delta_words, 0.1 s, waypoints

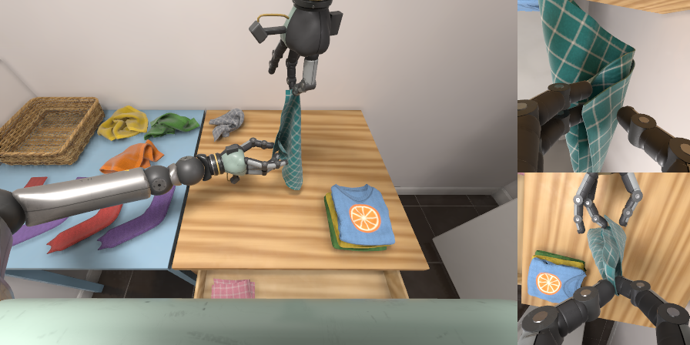R 79 260 394, 0 100 0, -31 0 95, 0, tips 0 1 139, 23 90 139, 0 15 148, -23 89 139. L 38 462 403, 94 5 34, -34 1 94, 24, tips 0 22 145, 23 -19 146, 0 -20 146, -23 -66 147. Base. Head 0 54. Camera 1445, 0 82 58, 100 0 0

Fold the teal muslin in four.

R away 1 ccw 1t500502499i500500500m500495498r500500500 L right 0 tipaway 0 close 4t500496500i500502500m500502500r500502500 B500500500 E500500
